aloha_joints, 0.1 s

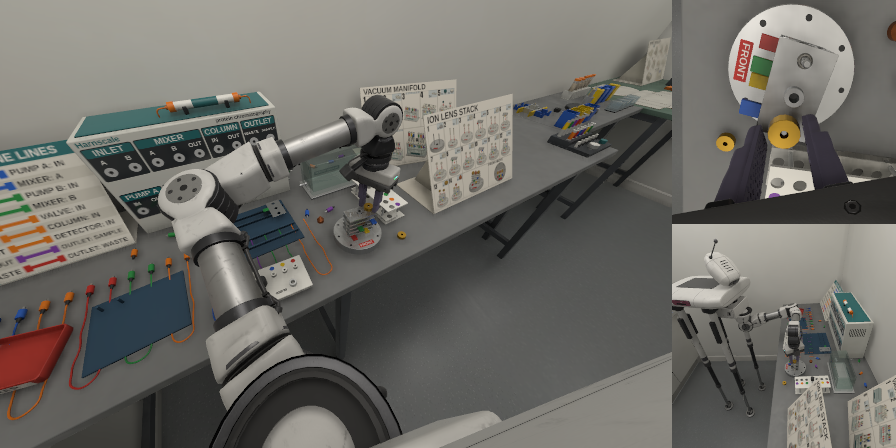R joints -25 101 77 103 76 100 151, 664 -226 116, 0 0 -100, 79 62 0, 30. Torso joints 613. Base. Camera 248 -21 506, 67 -18 -71, -26 -96 0
[-0.434, 1.755, 1.339, 1.801, 1.332, 1.751, 2.639, 0.28, 0.613, 0.000, 0.000, 0.000]

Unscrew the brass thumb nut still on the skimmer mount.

[-0.429, 1.738, 1.326, 1.800, 1.346, 1.769, 2.862, 0.28, 0.613, 0.000, 0.000, 0.000]
